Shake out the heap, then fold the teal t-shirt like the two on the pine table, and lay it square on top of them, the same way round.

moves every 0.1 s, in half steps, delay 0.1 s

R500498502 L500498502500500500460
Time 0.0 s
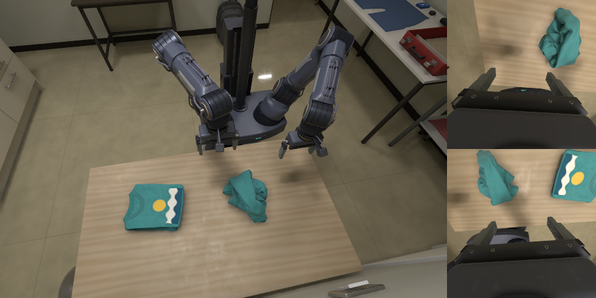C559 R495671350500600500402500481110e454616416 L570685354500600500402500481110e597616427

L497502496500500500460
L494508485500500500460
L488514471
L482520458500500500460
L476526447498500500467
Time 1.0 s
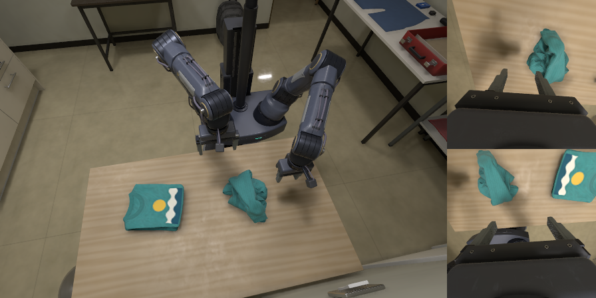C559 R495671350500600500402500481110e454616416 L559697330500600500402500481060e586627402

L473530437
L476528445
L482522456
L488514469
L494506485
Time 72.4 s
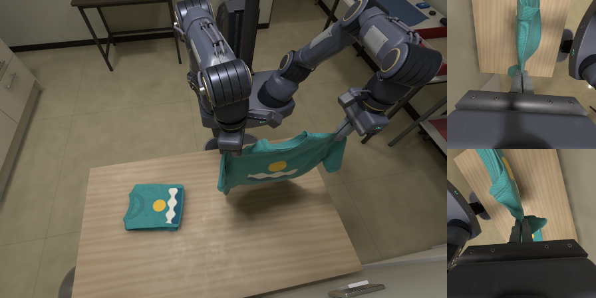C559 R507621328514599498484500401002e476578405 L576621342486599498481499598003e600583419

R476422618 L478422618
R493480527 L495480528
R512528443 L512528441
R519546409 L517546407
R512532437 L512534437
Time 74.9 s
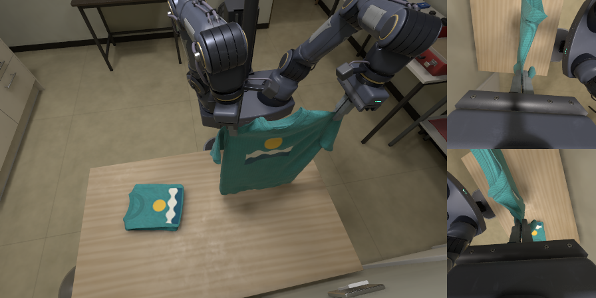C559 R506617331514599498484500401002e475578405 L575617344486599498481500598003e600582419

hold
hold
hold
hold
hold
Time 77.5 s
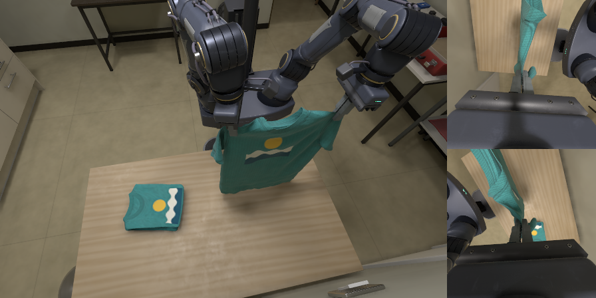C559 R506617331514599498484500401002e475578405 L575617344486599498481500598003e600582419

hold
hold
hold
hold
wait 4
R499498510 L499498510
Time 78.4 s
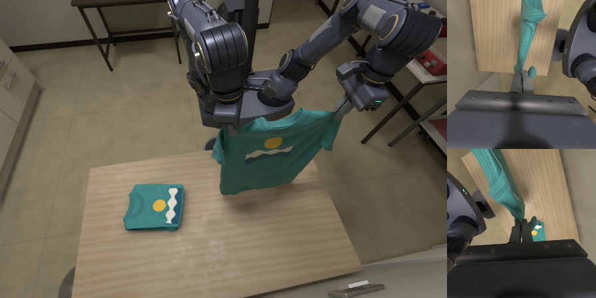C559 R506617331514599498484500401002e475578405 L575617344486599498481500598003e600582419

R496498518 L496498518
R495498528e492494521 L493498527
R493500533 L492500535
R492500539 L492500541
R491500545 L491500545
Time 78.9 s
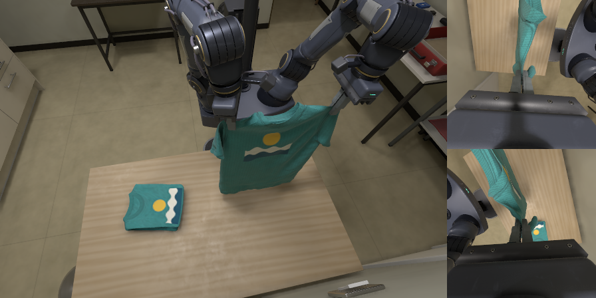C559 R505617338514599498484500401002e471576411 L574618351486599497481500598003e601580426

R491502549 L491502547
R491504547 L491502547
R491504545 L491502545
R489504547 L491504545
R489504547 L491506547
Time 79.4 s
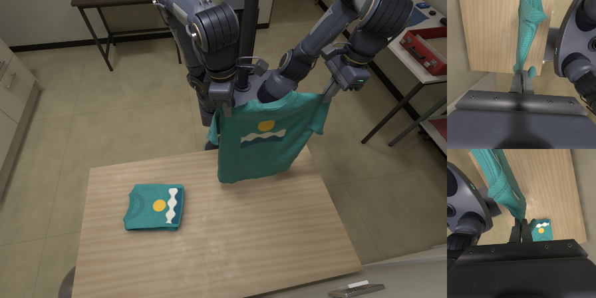C559 R503619350514599498484500401002e460576421 L571619364486599497481500598003e604578438

R491504545 L491504547
R491504545 L493504546
R491506545 L494506544
R491506545 L492506543
R491506545 L491506545
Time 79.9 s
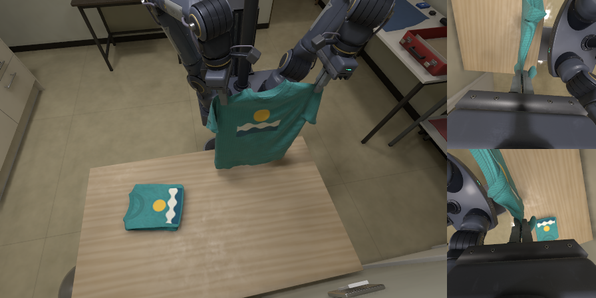C559 R500621361514599498484500401002e452578426 L570620375486599497481500598003e605577447

R491506545 L491506547
R491506545 L491506545
R491508547 L491508545
R491508545 L491508545
R491510545 L491510545
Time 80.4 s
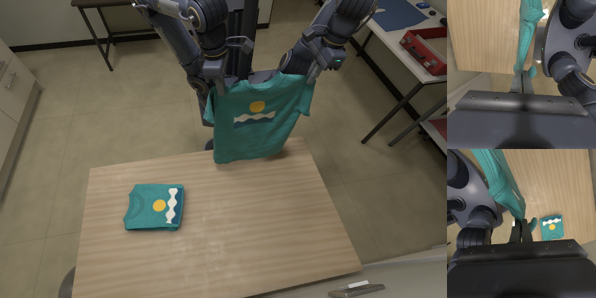C559 R498623374514599497484500401002e440583433 L567623388486599497481500598003e607578460

R491512545 L494510544
R492512543 L494512544
R494512542e467520509 L492512543
R494512540 L492512539
R494510536 L495510534
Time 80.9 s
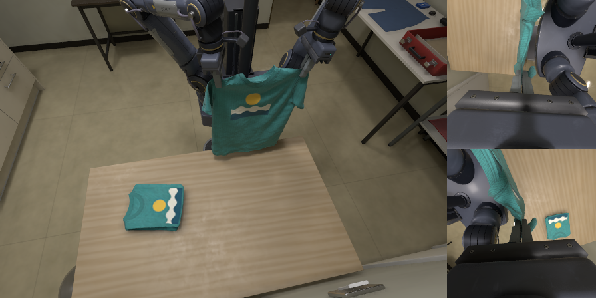C559 R496627386514599497484500401002e431588437 L565627399486599497481500598003e608580470

R495508526 L495508526
R496506518 L498506518
R499502510 L499502510
hold
hold
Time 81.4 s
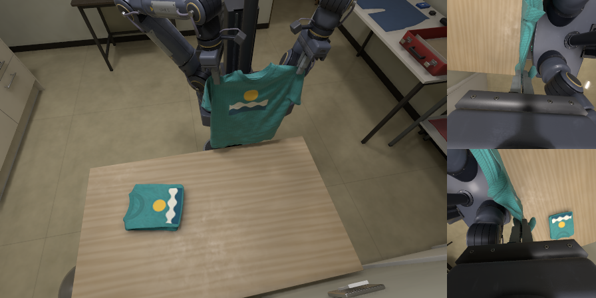C559 R495628390514599498484500401002e428590438 L564628403486599497481500598003e609582473

hold
hold
R500500500
R500500498 L502500500
hold
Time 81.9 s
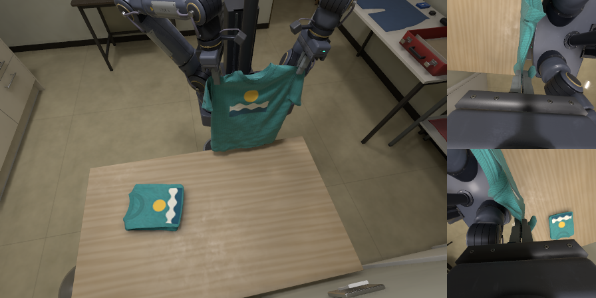C559 R495628390514599498484500401002e428590438 L564628403486599497481500598003e609581473

L500500500
hold
hold
hold
R502508500 L502508498
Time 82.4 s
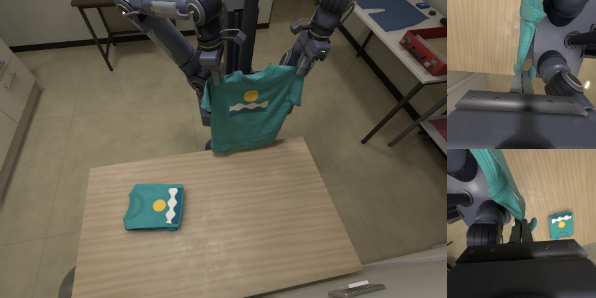C559 R495628389514599498484500401002e428590438 L564628403486599497481500598003e609581473

R502516498 L502516496
R501526492 L503526492
R501536488 L503536488
R504542484 L504542484
R504544478 L504544478
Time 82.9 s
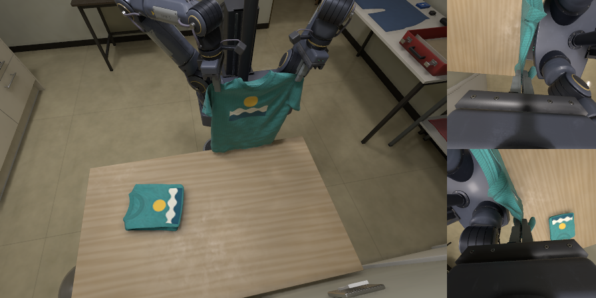C559 R496637387514599498484500401002e429589438 L565637400486599498481500598003e608581471

R505542472 L507542473
R505538468 L507540467
R508536465 L508536463
R508536461 L508536461
R508536461 L508536461
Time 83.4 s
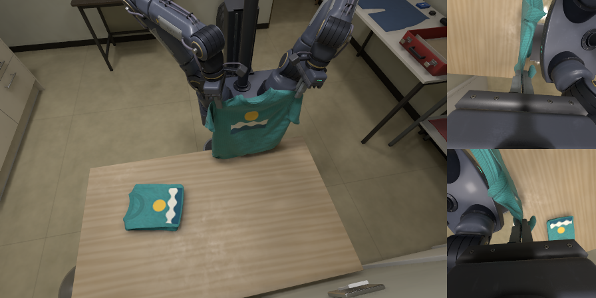C559 R497648377513599498484500401002e436584435 L566648391486599498481500598003e607579462

R508534461 L508536463
R508536461 L508536463
R508536463 L508534463
R506536464 L508534463
R506534464 L508536465
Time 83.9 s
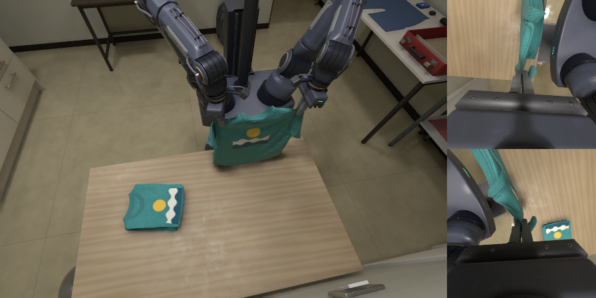C559 R499657367513599498484500401002e446580430 L568657381486599498481500598003e606578453

R508534465 L508536465
R508534465 L508534465
R508536465 L508534465
R508536465 L506536464
R508534465 L506536464
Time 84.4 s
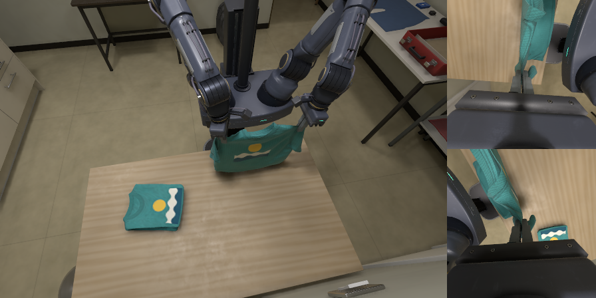C559 R502669355513599498484500401002e462576419 L571669369486599498481499598003e605579437

R506536462e552500461 L508536463
R506536464 L508534465
R508536463 L508536465
R508536463 L508536463
R508534465 L508536465
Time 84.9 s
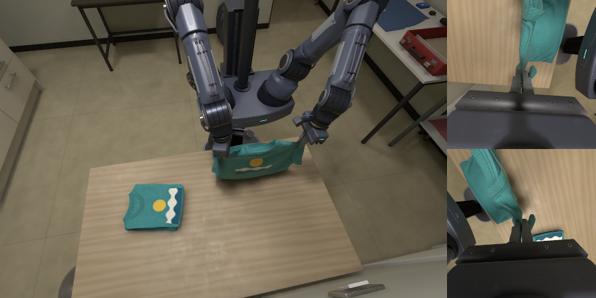C559 R504679345513599498484500401002e474577407 L573679358486599498481499598003e605582424

R506534464 L508536465
R506534464 L506534464
R508536465 L506534464
R508536465 L508536465
R508534465 L508536465
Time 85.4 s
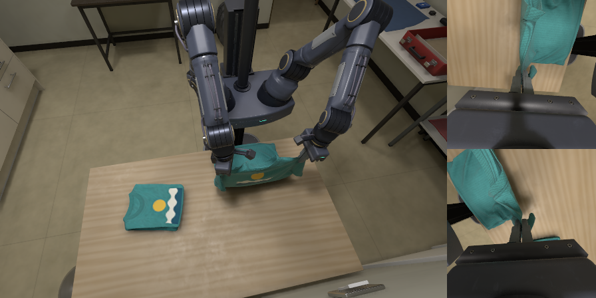C559 R506690334514599498484500401002e482582394 L575690348486599498481500598003e604588411

R506536464 L506536462
R506536464 L508536463
R506536464 L508534465
R508534465 L508534465
R508534465 L506536464
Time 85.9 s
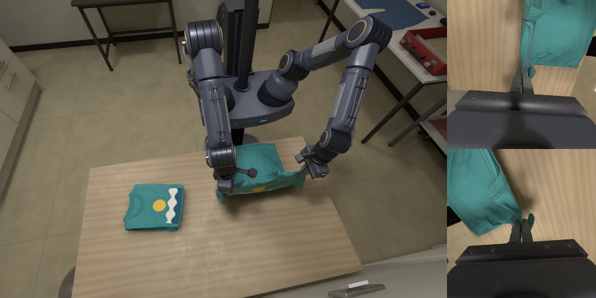C559 R508700323514599498484500401002e487590382 L577700337486599498481500598003e604596399

R505532466 L505532468
R505528472e517528468 L505526472
R504518480e516522478 L504518480
R501512486 L503514488
R501506494 L501506494
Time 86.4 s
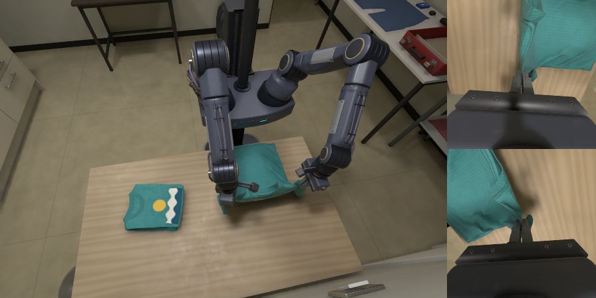C559 R509707316513599498484500401002e490596376 L578707330486599498481500598003e604602393

hold
hold
L500498502
hold
hold
hold
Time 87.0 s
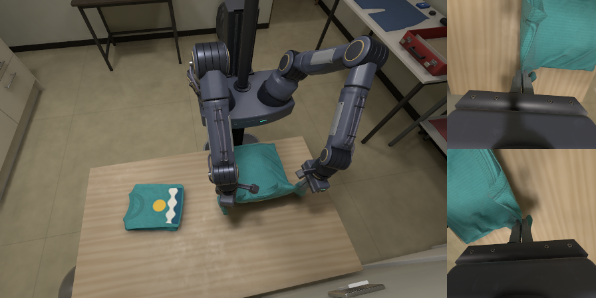C559 R509707316514599498484500401002e490597375 L578707329486599498481500598003e604603392

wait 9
R500500500
R500502496 L500502496
R501504488500498500500 L503504488
R504508478 L504510478
R505514472 L505514472
R505518466500500500500 L507518467
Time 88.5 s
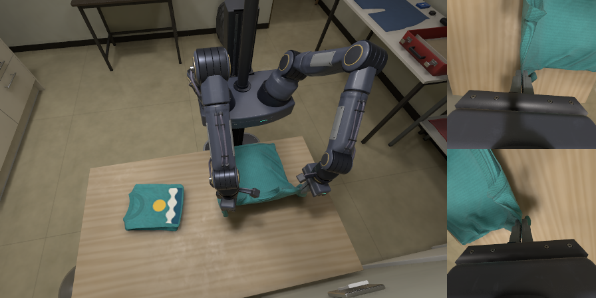C559 R510709312514599498485500401002e491599373 L579709326486599498481500598003e603605390

R506518462498498500500 L508520463
R506520462 L508522463
R506524462500498500500 L508522463
R508524463500498500500 L508522463
R506524462498498500500 L508522463
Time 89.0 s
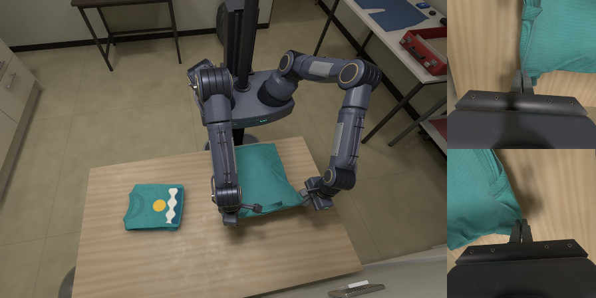C559 R512716300513599499487500401002e493611364 L581716314486599498481499598003e602617381

R506524462498496500500 L508524463
R506524462500492500500 L508526463
R508526463500490500500 L508526463
R508528465498492500500 L508526463
R508528465498492500500 L508528465
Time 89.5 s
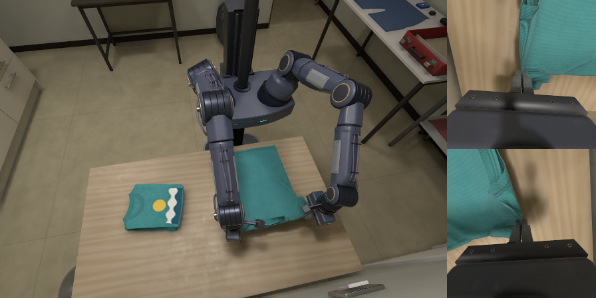C559 R514723290513599499493500400002e494622358 L583722304486599498481499598003e600627376

R507528467500490498500 L507530467
R505530468500490498500 L505530468
R505532472498490500500 L505532472
R504536478498490500500 L504536476
R504538482500490500500 L504538480
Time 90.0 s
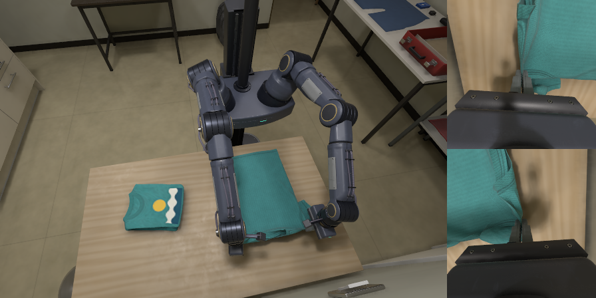C559 R516733281514599500503500400002e494641351 L585733294486599498481500598003e595647369

R501538486500490500500 L501536486
R503534490498492500500 L501534490
R501524494498494500500 L502526496
R500516498 L502518500
R500508502500498500500
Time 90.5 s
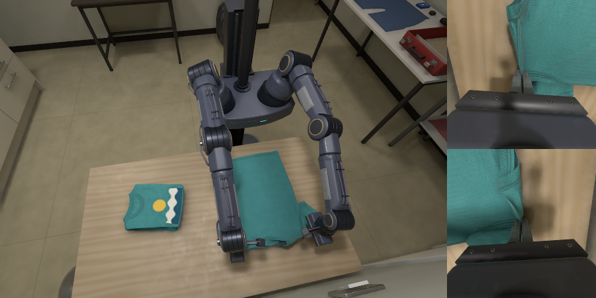C559 R516741277514599501510500400002e494654350 L586741291486599498481500598003e591660368

hold
hold
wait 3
L499498506
R499496506
L499496506
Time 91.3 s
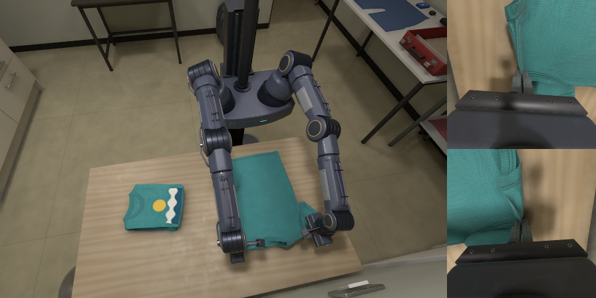C559 R516741277514599501510500401003e494656350 L586741291486599498481500598003e591662368

hold
hold
R498498504500498500500
hold
R500498504
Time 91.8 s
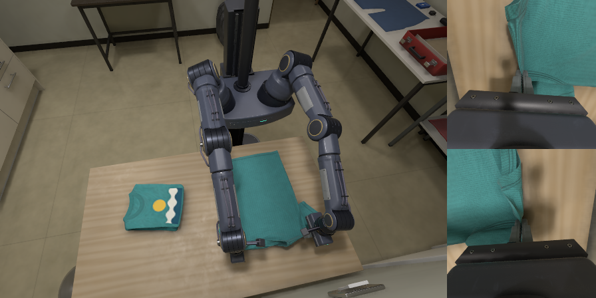C559 R516741277514599502511500401002e494656350 L586741291486599498481500598003e591661368

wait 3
R500498504500500500528 L499498506500500500528
R500496504500500500540 L499496506500500500540
R500496504500500500540 L500494504500500500540
R500494504500500500540 L500492504500500500540
R500492504500500500540 L500492504500500500540
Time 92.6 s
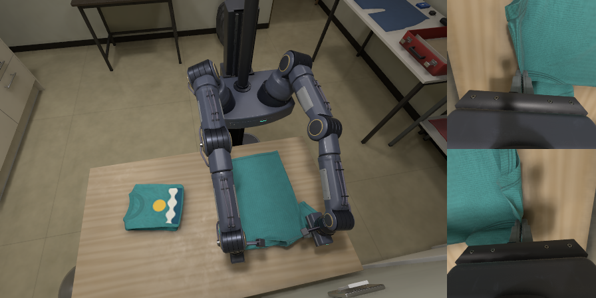C559 R516741277514599502511500401010e494656349 L586741291486599498481500598011e591661368

R500490504500500500540 L500490504500500500540
R499488506500500500529 L499490506500500500527
R500484504 L499484506
R500476504 L499478506
R498472504 L500470504
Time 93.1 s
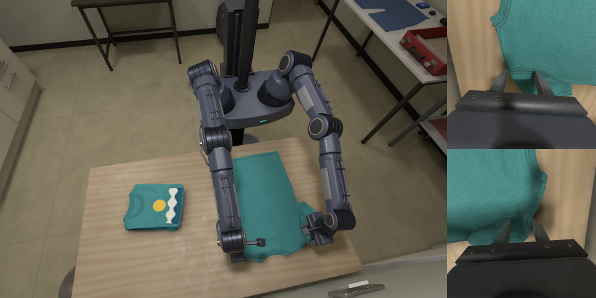C559 R516738277514599502511500401059e494653350 L586738291486599498481499598060e592657368

R498464504 L499464506
R500456504 L499456506
R499452510 L499452510
R499452514 L499452514
R496454520 L496454520
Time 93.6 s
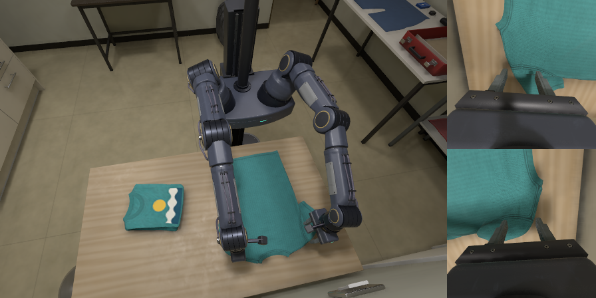C559 R516729278514599502511500401060e494645350 L586729291486599498481499598060e593649369

R496454524e507446515 L496454524
R495456526e507450515 L495456526
R498464524e501460514 L496466524
R496482516e497482506 L498480516
hold
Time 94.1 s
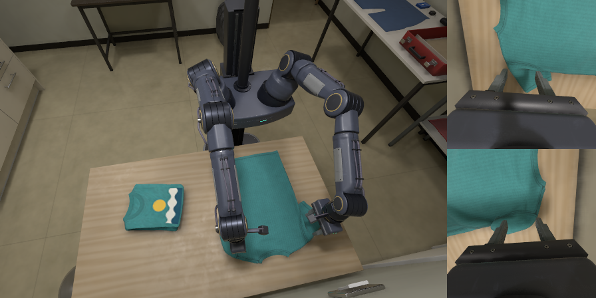C559 R515717284514599502511500401060e494628355 L585717297486599498481500598060e597632373

R500498502
hold
R500498502
hold
R498500504500502500482
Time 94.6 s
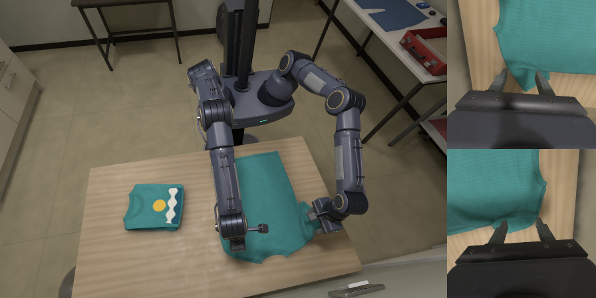C559 R515717284514599502511500401060e494628355 L585716297486599498481499598060e598632373

R497498508500508502500
R493498509500514502500
R491498513500520502500
R486498515502528502500
R486498519502532502500
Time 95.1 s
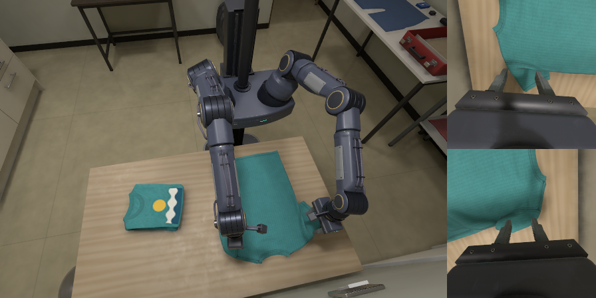C559 R513717286513599500498501400042e494625356 L585716297486599498481499598060e598632373

R488500519502532502500
R486500519502534502500
R486502519502534502500
R486500517502534502500
R486500517502534502500
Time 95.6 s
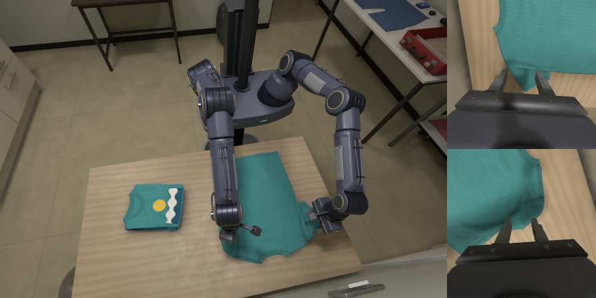C559 R510717290511599498466502406042e495620359 L585716297486599498481499598060e598632373

R488502517502534502500
R488502517502534502500
R488502515502534502500
R488504515504534502500
R490506515504534502500
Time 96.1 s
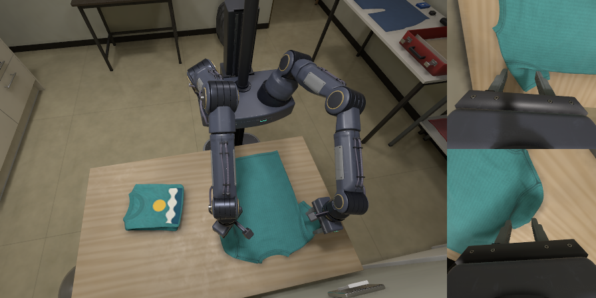C559 R506718294508600498435503424042e498616361 L585716297486599498481499598060e598633373

R490506515502534502500
R490504515502534502500
R491504513502534502500e518504504
R493506513502534502500e520506502
R493508513502534502500e516506502
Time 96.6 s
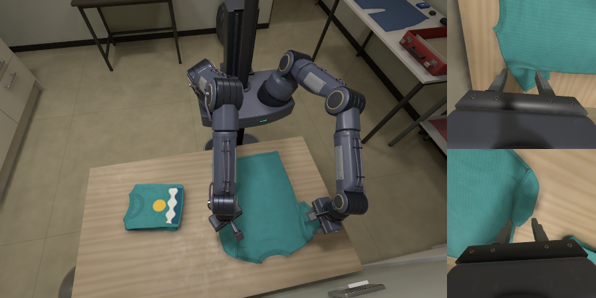C559 R504720297505600497416503447042e501615363 L585716297486599498481499598060e598633373

R493508513502534502500e514506501
R493508513502534502500e514508499
R493508511502534502500e514510499
R495510512502534502500e516512500
R495512514502534502500e516512498
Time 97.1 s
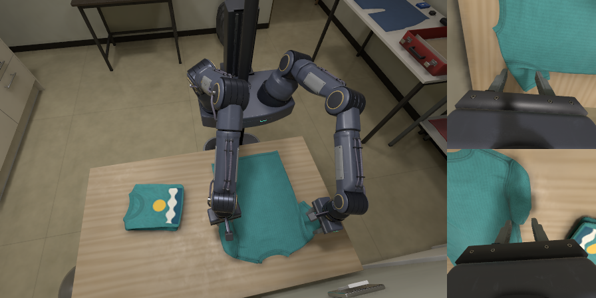C559 R502723300502600498403502477042e505616364 L585717297486599498481499598060e598633373

R497510512502534502500
R495510510502534502500
R497512510502532500500
R497514512502532502500
R497524510502528502500
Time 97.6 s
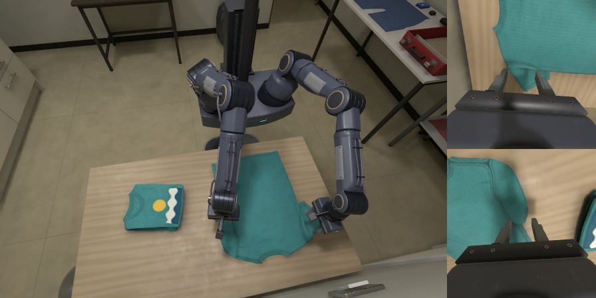C559 R501727303500600500401500513042e509619364 L585716297486599498481499598060e598633373

R499540510502522500500
R497554508500518500500
R497556506498514500500
R497548506500510500500
R500536504500508500500
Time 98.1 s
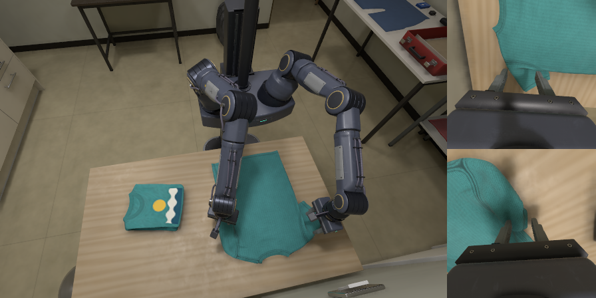C559 R500740304499600501404499529042e511627360 L585716297486599498481499598060e598633373

R500522504
hold
hold
R500500502
R500500502500502500500
hold
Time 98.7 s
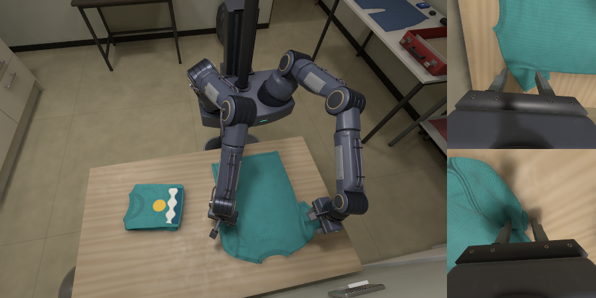C559 R501743305500600500405499531042e511629360 L585716297486599498481499598060e597633373

R500500502500500500500
R500500502500500500491
hold
hold
hold
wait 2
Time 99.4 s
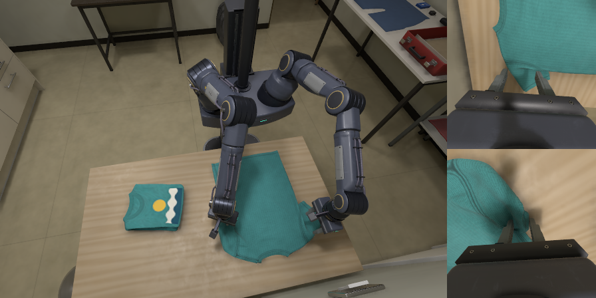C559 R501743305500600500405500531033e511629360 L585716297486599498481499598060e597633373

R498498502500498500490
hold
hold
hold
R500498502500500500490
hold
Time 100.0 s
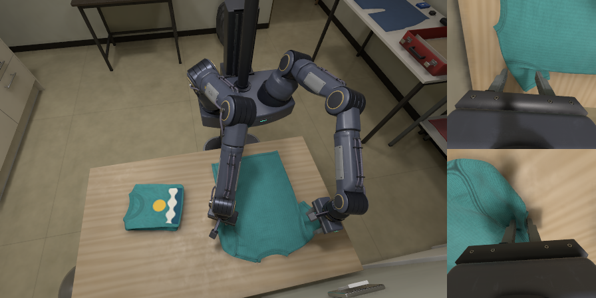C559 R501743305500600500405500531023e510629359 L585716297486599498481499598060e598633373

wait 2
R500500502500500500493
hold
R498500502500500500503
hold
R500500502500502500495
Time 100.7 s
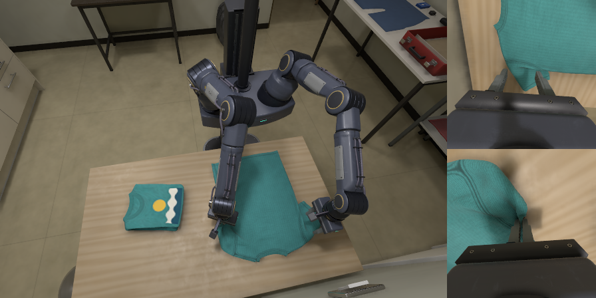C559 R500743305500600501405500531005e510629359 L585716297486599498481499598060e598633373

hold
hold
hold
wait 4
R496494500
R494488499e506502503
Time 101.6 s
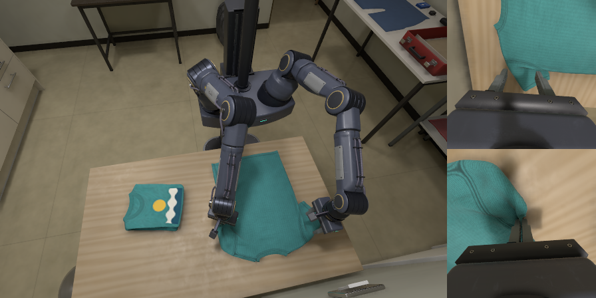C559 R500743305500600501405500531003e510629359 L585716297486599498481499598060e597633373

R492480497e504498502
R492474497
R490468497
R488466497
R488464495
